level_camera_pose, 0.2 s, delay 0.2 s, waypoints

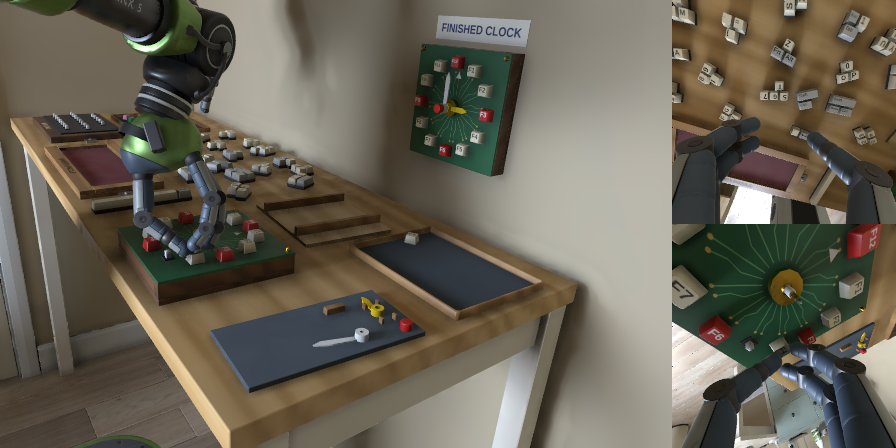R -150 250 554, 36 87 -35, 93 -28 25, 3, tips 0 -11 145, 12 15 147, -12 3 144. L -268 174 1046, 1 100 0, 77 -1 -64, 50, tips 0 34 145, 12 -34 146, -12 -33 147. Base. Camera 1129, 2 37 93, 100 -6 0
R463563389536587465593472525003t500500500i500500500m500500500 L433543511501600500577499436050t500500500i500500500m500500500 B500500500

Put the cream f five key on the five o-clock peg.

R480554399543589489571474565029t500487500i500509499m500519502 L433543511501600499577499437051
